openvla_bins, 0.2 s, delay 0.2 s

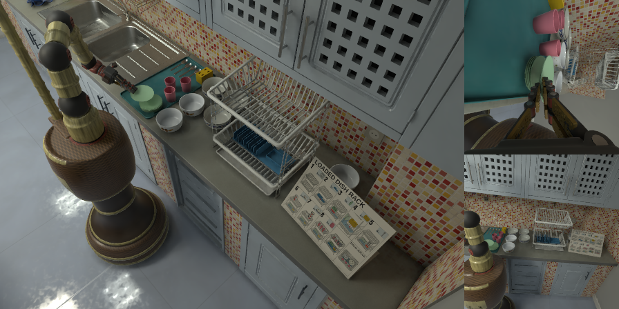R -562 -363 1965, 83 53 17, 43 -43 -79, 4. Base. Camera 1424, 0 -61 -79

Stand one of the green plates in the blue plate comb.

128 127 128 128 128 128 0 128 128 128
